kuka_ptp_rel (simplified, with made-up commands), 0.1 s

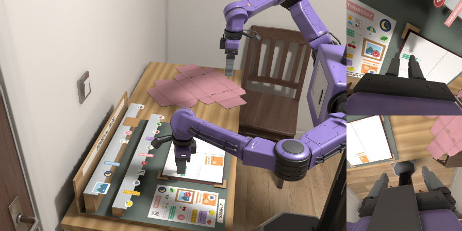R joints 143 24 58 96 106 100 -156, 459 -80 285, 0 0 -100, 0 -100 0, 94. L joints 85 52 93 81 61 101 11, 586 297 72, 3 -12 -99, 24 -96 12, 26. Torso joints 729. Base. Camera 455 1256 919, 14 -82 -55, -98 -18 2

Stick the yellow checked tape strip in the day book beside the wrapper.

L: PTP_REL {A1 -2.31, A2 2.72, A3 2.72, A4 0.51, A5 3.19, A6 -4.08, A7 3.64}
